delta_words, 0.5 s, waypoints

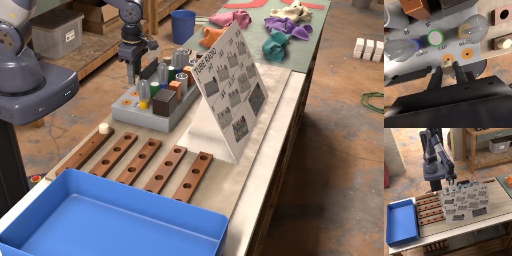R -161 623 1187, 0 100 0, -36 0 -93, 30. Base. Camera 750, 2 57 82, 100 -4 0

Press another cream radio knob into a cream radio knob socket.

R down 29 close 30 B500500500
